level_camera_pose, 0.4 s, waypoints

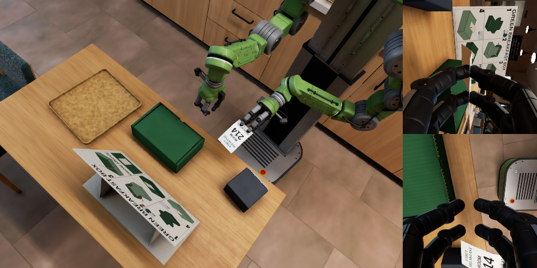R 133 878 589, 0 100 0, 74 0 67, 10, tips 18 -13 146, 18 13 146, -18 13 147, -18 -14 146. L 284 914 533, -73 26 -64, -19 -97 -17, 0, tips 18 4 145, 18 -5 146, -18 -5 145, -18 5 145. Base. Camera 1084, 11 88 47, 99 -12 0
R533720397500600500574500567010t500500500i500500500m500500500r500500500 L571728383427526436481403483000t500500500i500500500m500500500r500500500 B500500500

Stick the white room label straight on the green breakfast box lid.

R533720397500600500574500567011t500499501 L570729383428526436481403483000t500470478i500544462m500542466r500459466 B552407524
